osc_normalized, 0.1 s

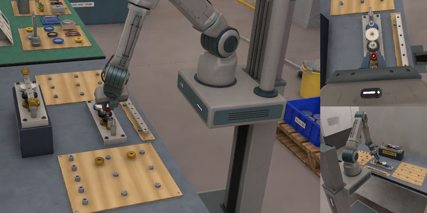R 480 2 83, 2 -58 -82, -100 -5 1, 19. Base. Camera 768 1485 870, -28 -84 -46, -96 29 5

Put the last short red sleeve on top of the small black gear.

[0.000, 0.000, -0.032, 0.000, 0.000, 0.000, 0.99, 0.000, 0.000, 0.000]
